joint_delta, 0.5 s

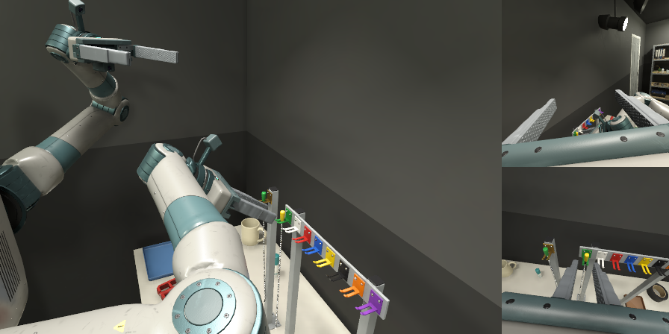R joints 101 15 -80 117 -131 97 88, 651 48 1282, 81 14 -57, 16 -99 -1, 32. L joints 113 61 -40 133 89 -66 -127, 435 175 1605, 75 -66 -7, -66 -75 5, 128. Torso joints 787. Base. Camera 463 -543 1659, 23 89 -40, 97 -25 1

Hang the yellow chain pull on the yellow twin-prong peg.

R488495488449482465465500 B500500500
